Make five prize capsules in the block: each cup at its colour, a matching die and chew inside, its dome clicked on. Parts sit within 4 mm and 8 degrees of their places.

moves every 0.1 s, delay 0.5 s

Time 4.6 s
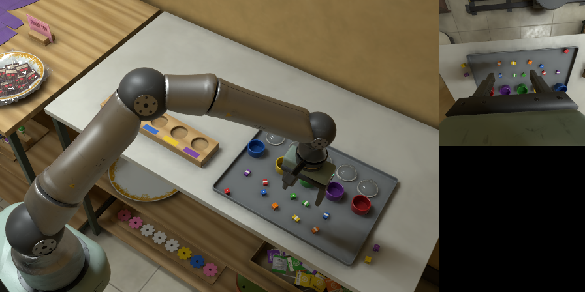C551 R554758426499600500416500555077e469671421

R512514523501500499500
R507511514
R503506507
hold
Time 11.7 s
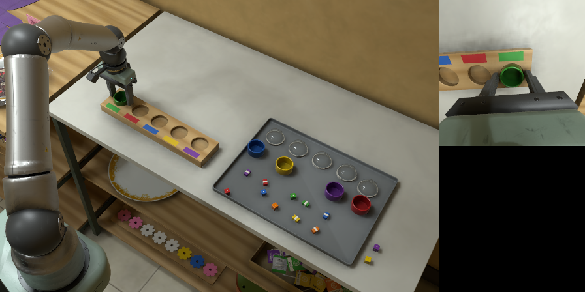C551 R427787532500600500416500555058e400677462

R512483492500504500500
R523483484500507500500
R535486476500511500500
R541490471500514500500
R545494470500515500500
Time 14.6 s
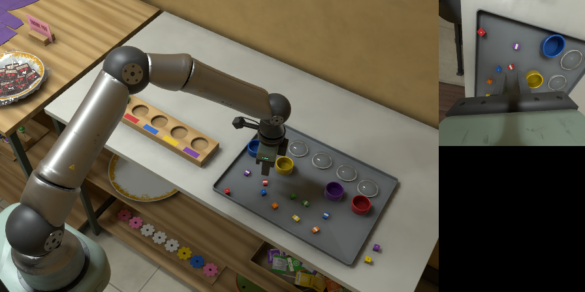C551 R538778456500600500529500596023e455679446

R516507489501510499500
R507504495
R502501499500501500500
R500500501
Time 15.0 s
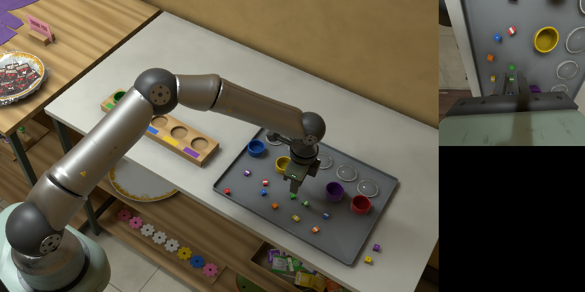C551 R558781443499600499551501586023e473692440

hold
hold
hold
hold
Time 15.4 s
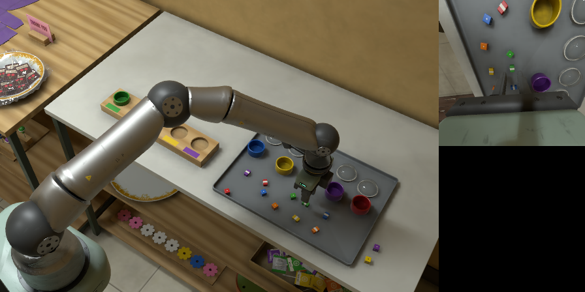C551 R562783440500600500559500581023e476695439

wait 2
R499508500500501500500
R499516500
R500520501
R500518500
R500513500
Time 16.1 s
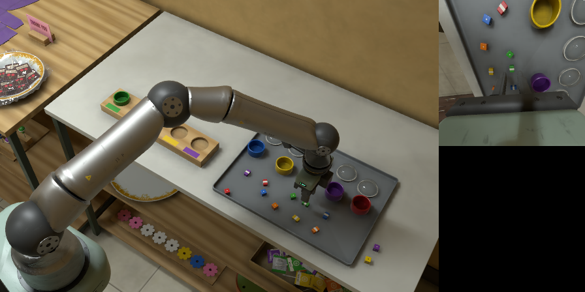C551 R562783440500600500559500581023e476695439

R500508500
hold
hold
R500500500500500500484
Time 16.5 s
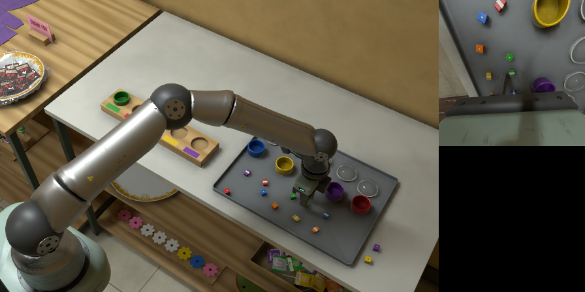C551 R562790440500600500560500580023e477698439

hold
hold
hold
hold
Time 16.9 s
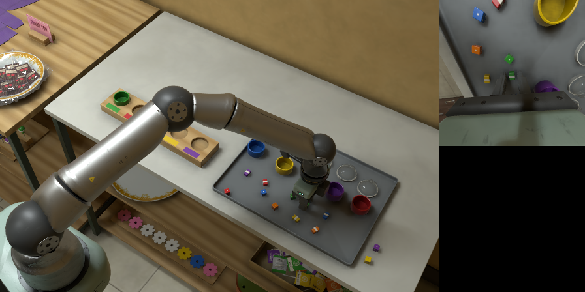C551 R562793440500600500560500580023e478700439

hold
R500494500500500500504
R499487501
R491480507
R481477513
R471478520
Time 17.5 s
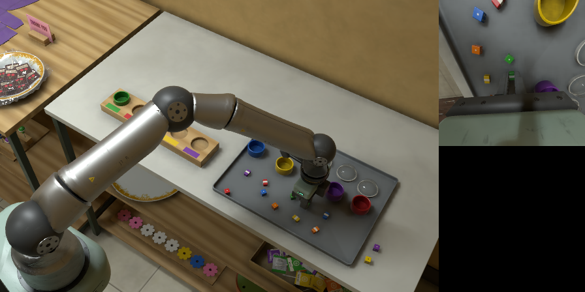C551 R562793440500600500560500580011e478700439

R463483525e466476518
R459487528e463478519
R458489528
R458491528
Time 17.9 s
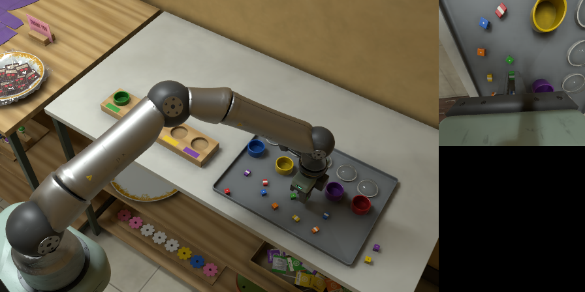C551 R558785443500600500560500580011e474693441

R458492529
R458493529500499500500
R459494529
R458495529e465489509
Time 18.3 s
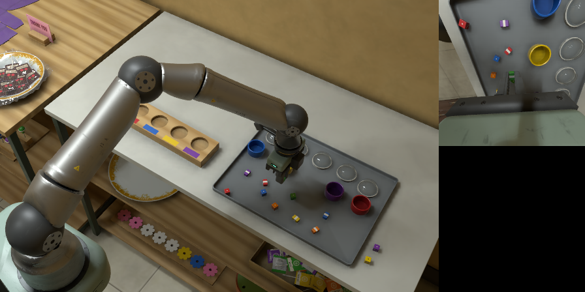C551 R541778454500600500560500580011e458683448

R458496529
R457496529
R458496529
R458497529
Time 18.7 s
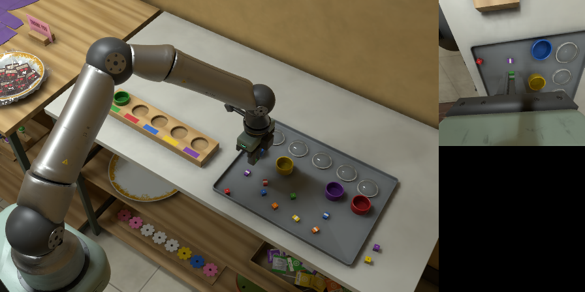C551 R522775467500600500559500581011e443675452

R457498529
R457498529e469498504
R458499529
R458500530
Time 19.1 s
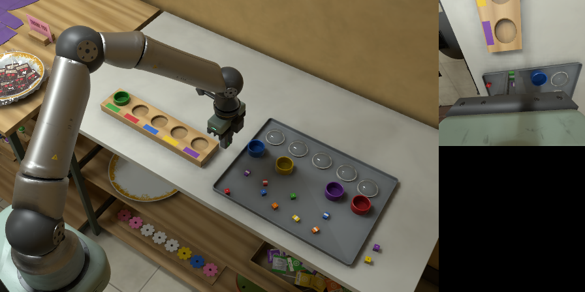C551 R503774480500600500559500581011e428671454

R458499529500499500500
R457500529
R457501529
R458501529
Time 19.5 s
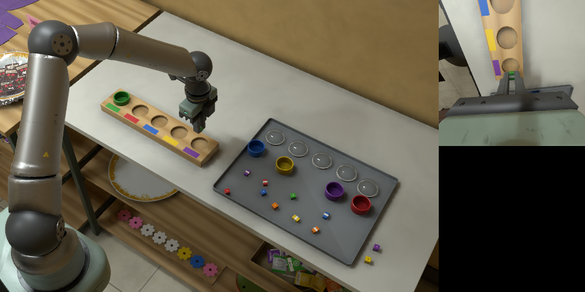C551 R485773493500600500559500581011e415670456

R458502529e475508505
R458503529
R457504529
R458504529
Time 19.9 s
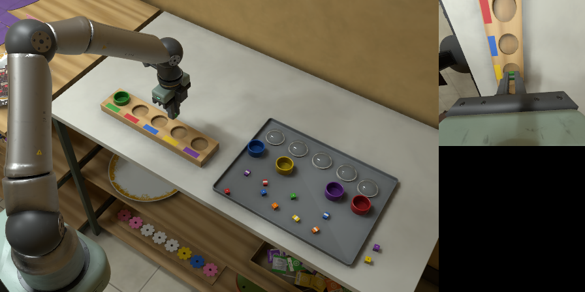C551 R466773506500600500558500581011e404670456

R459506529500499501500
R462508526
R468510522
R478511516
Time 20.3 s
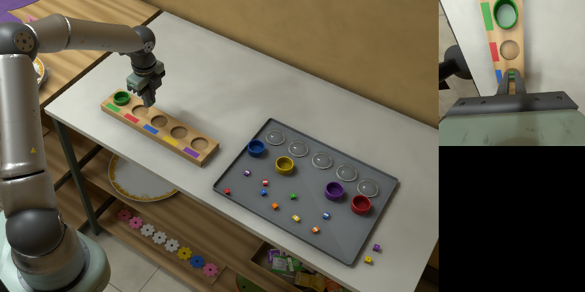C551 R447774518500600500558500581011e393674458

R488511509
R494507503
R498502501e495503501
Re496502500
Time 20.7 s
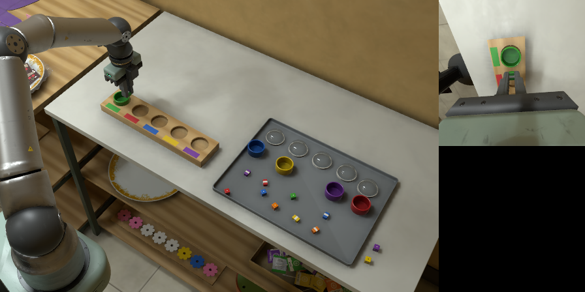C551 R432777529500600499558501582011e388678460

hold
R501501500
R501507500
R501514499500500499500
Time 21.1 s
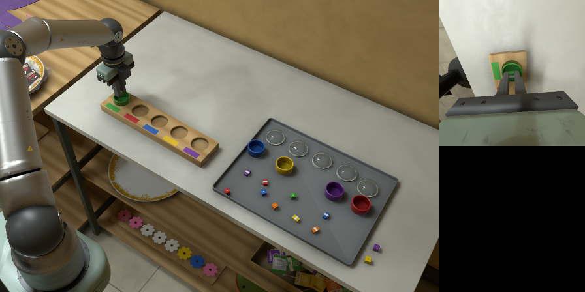C551 R427780532500600500558500582011e385682463

R500517499
R499516500
R500511500
R500505500500500500510
